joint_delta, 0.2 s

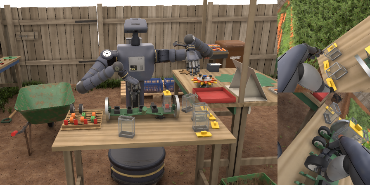R joints 52 36 -47 128 82 -85 -10, 366 -46 147, -1 0 -100, 3 100 0, 17, tips 15 31 124, 24 62 125, 7 62 125, -10 43 56, -22 42 51. L joints 107 75 -76 120 84 -87 42, 466 321 315, 0 1 -100, -100 4 0, 96, tips 15 12 123, 21 -106 124, 4 -106 125, -13 -107 122, -28 -104 102. Torso joints 652. Base. Camera 2091 -179 750, -94 9 -33, 10 99 -1

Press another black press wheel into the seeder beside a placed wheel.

R496445453474437516516485t503522492i498488496m499489495r500500500l501499500 L500500500500501500500500 B500500500
